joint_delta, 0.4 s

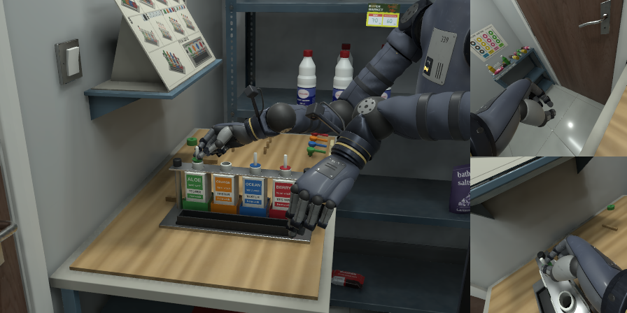R joints 35 9 -49 89 -24 -72 133, 674 -43 171, 74 42 -53, 49 -87 -1, 0, tips 16 39 124, 16 57 125, 6 45 63, -10 43 56, -22 42 51. L joints 78 81 -94 124 32 -71 106, 500 410 203, 24 -5 -97, -69 -71 -14, 0, tips 15 -37 124, 17 -57 126, 6 -44 74, -10 -40 66, -21 -39 60. Torso joints 780. Base. Camera 628 1144 610, -3 -94 -35, -100 4 -1

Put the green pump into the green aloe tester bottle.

R496499499492495508505500t501511496i501490497m500500500r500500500l501499501 L500500500500500500500501t500500500i500500500m500500500l501500500 B500500500
